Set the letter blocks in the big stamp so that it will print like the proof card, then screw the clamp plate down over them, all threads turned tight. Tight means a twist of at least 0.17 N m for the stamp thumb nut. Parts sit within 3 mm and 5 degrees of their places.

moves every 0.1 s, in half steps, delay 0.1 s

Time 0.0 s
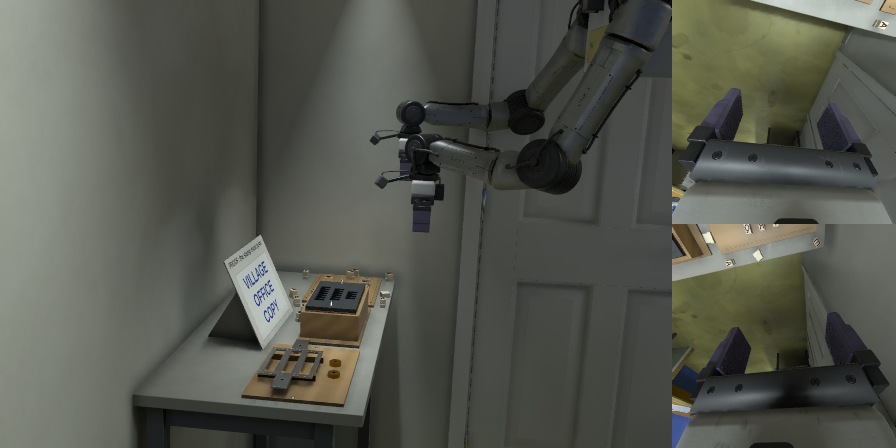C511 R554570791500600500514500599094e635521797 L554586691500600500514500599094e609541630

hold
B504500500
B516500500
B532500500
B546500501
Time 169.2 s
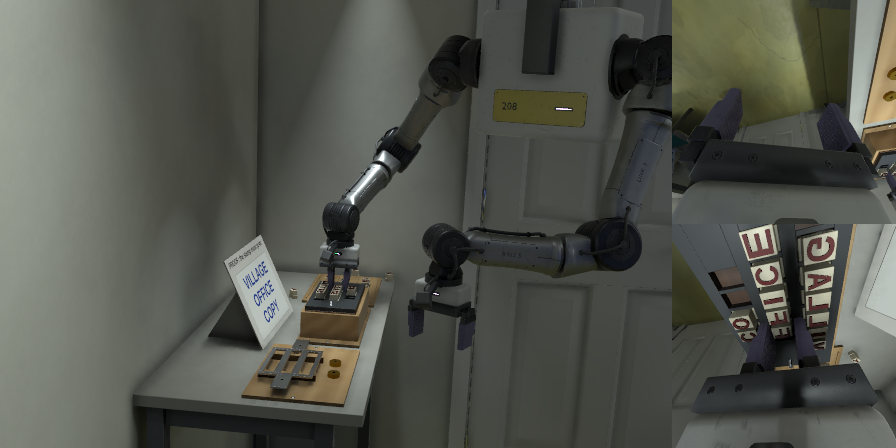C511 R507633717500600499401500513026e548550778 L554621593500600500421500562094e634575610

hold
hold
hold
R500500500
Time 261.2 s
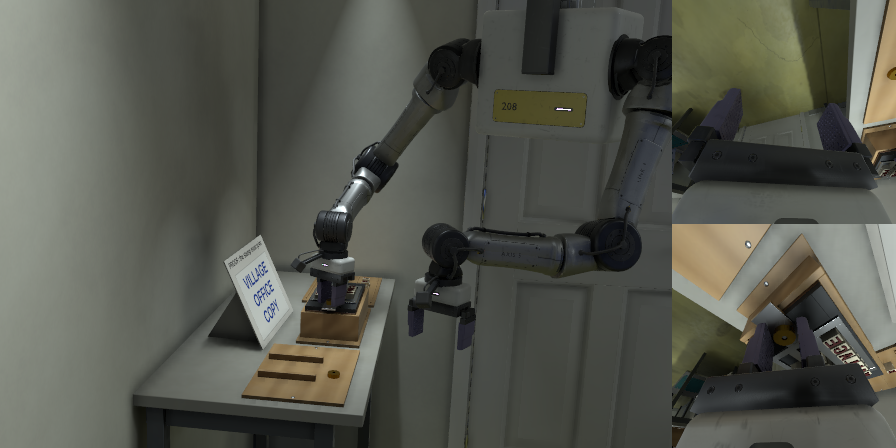C511 R502632683499600500418499557031e529560756 L554621593500600500421500562094e634576610

R500500500500378500500
R500500500498378499500
R502500501499378497500
R500498500500376500500
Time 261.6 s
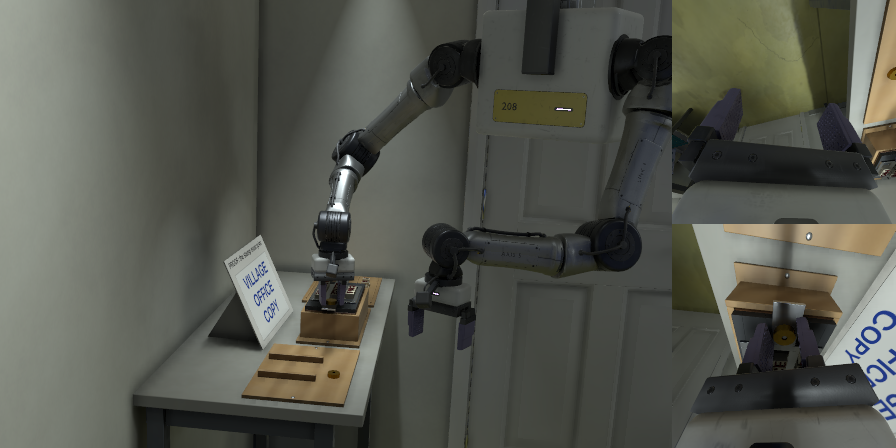C511 R502632683500600500404500472031e515551756 L554621593500600500421500562094e634576610

R500500500500376500500
R500500500500378500500
R500500500500378500500
R500500500500378500500
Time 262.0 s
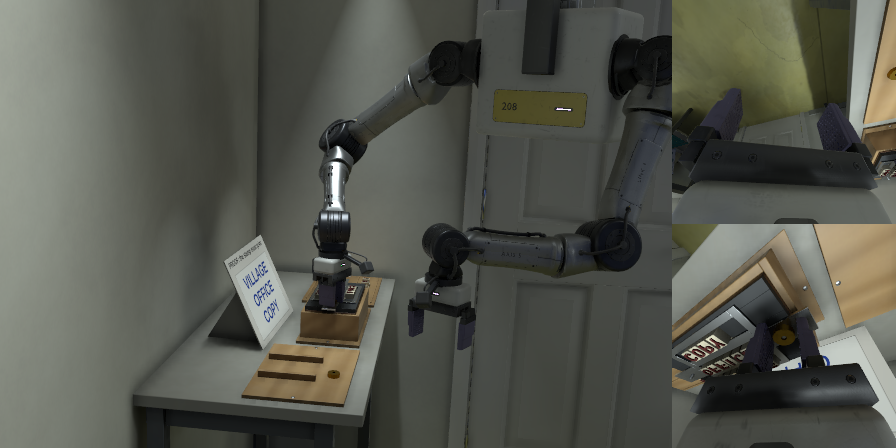C511 R502632683500600500461500408031e507544753 L554621593500600500421500562094e634576610

R500500500500376500500
R498500499500376500500e480482490
R500498500500376500500
R500500500500376500500
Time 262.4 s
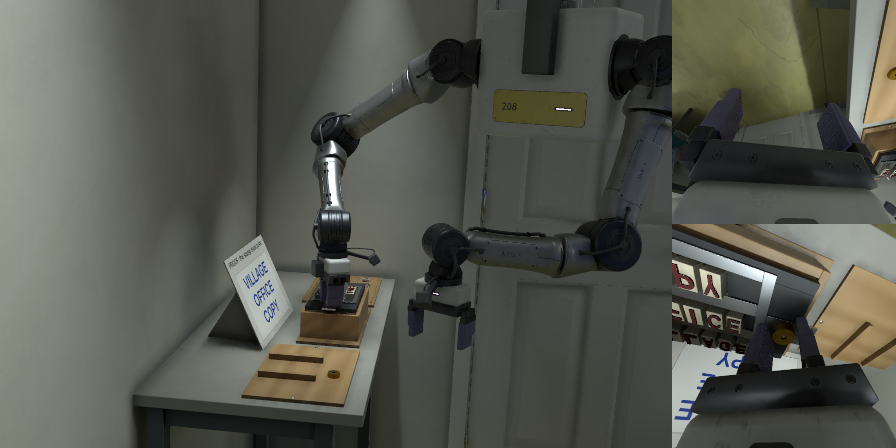C511 R502632683500600500547500411031e502539750 L554621593500600500421500562094e634576610

R500500500500378500500
R500500500501384498469
R500500500501426498500
R500500500500470500500
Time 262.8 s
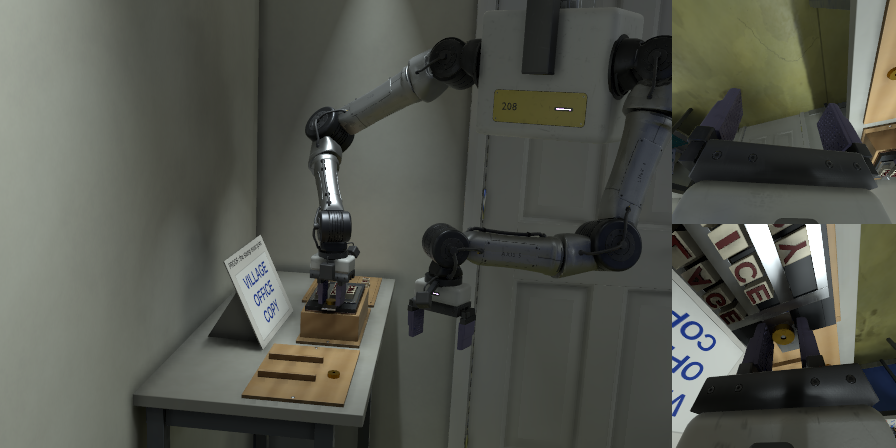C511 R502632683500600500597500475031e498536748 L554621593500600500421500562094e634576610

R500500500
hold
hold
hold
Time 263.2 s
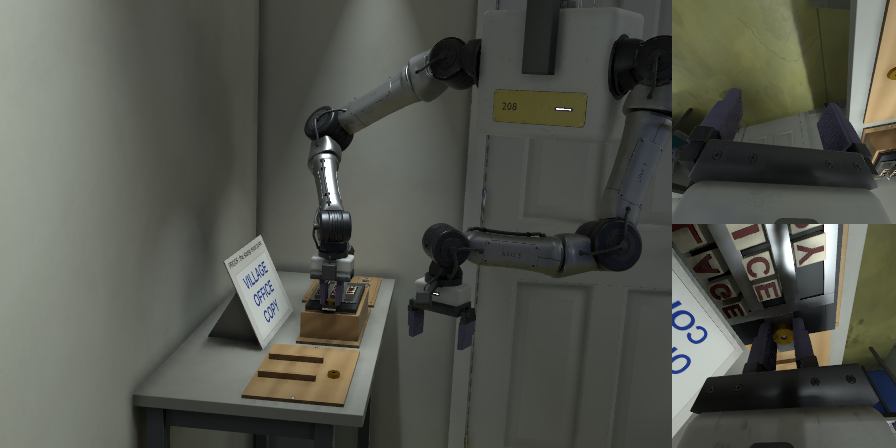C511 R502632683500600500598500480023e497535747 L554621593500600500421500562094e634576610

hold
R500500500500544500500
R500500500500588500500
R500500500500608500500
